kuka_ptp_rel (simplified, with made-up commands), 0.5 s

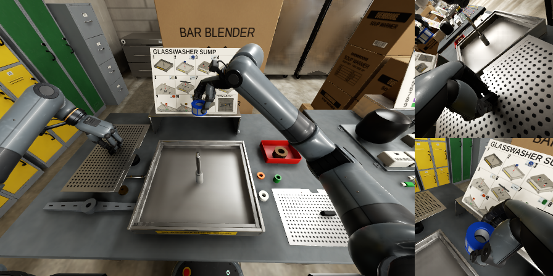R joints 58 35 -31 106 64 -81 49, 593 27 269, -18 40 -90, 92 40 0, 49, tips 18 14 124, 27 80 124, 6 79 124, -14 43 56. L joints 19 68 1 97 110 -100 -68, 491 376 141, 0 -2 -100, 3 100 -2, 8, tips 16 -35 123, 25 -59 125, 6 -59 124, -14 -43 56. Torso joints 596. Base. Head 0 45. Camera 134 1 554, 71 0 -71, 0 -100 0

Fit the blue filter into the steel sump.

R: PTP_REL {A1 0.12, A2 -0.17, A3 -0.12, A4 -0.61, A5 0.04, A6 0.16, A7 -0.30}
R: GRIP(34.2)
L: PTP_REL {A1 0.56, A2 -0.24, A3 -0.52, A4 -0.57, A5 -0.23, A6 -0.11, A7 -0.13}
L: GRIP(0.0)
SET_base({forward -92.5, left 0.1, turn_left -0.12})
